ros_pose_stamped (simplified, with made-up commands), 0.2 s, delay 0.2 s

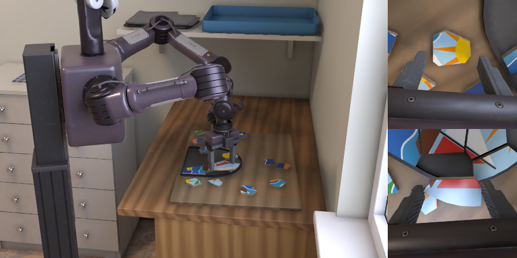R 464 -73 63, 0 -1 -100, 95 31 0, 75. L 535 185 49, 0 0 -100, -85 -53 0, 67. Base. Camera 11 -1620 883, 20 90 -39, 97 -22 0
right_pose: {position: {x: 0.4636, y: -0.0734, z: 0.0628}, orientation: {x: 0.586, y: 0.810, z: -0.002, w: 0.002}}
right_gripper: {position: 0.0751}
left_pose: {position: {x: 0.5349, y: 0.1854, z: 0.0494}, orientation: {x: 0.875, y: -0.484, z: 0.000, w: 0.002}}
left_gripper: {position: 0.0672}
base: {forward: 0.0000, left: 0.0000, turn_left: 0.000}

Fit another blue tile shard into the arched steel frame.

right_pose: {position: {x: 0.4480, y: -0.0514, z: 0.0537}, orientation: {x: 0.576, y: 0.817, z: 0.000, w: -0.003}}
right_gripper: {position: 0.0634}
left_pose: {position: {x: 0.5353, y: 0.1855, z: 0.0497}, orientation: {x: 0.875, y: -0.484, z: 0.000, w: 0.000}}
base: {forward: 0.0000, left: 0.0001, turn_left: 0.000}
